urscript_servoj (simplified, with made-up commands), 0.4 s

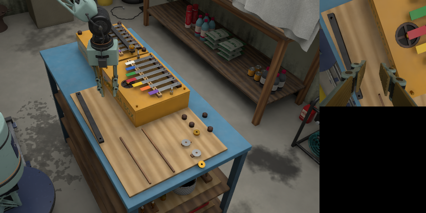R joints 18 18 122 0 39 -79, 587 -184 159, 2 -1 -100, 88 -47 2, 38. Torso joints 17. Base. Camera 206 -1215 1072, 39 62 -68, 86 -51 3
servoj([0.3159, 0.3148, 2.1310, -0.0067, 0.6749, -1.3874])
rq_move(200)
set_torso([0.017])
set_base([0.000, 0.000, 0.0000])

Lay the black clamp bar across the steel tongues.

servoj([0.3171, 0.2966, 2.3329, 0.0017, 0.5109, -1.7443])
